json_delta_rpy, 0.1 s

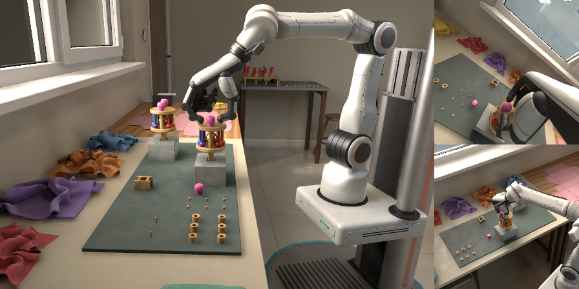R 550 56 188, -2 -1 -100, 97 -25 -2, 18, tips 24 39 154, 24 94 157, 9 62 105, -14 57 94, -30 55 84. Base. Camera 745 937 410, -23 -93 -30, -97 23 1

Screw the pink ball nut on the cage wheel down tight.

{"arm": {"position": {"x": 0.7, "y": 0.0, "z": 0.4}, "rotation": {"roll": 0.0, "pitch": 0.1, "yaw": 6.2}}}
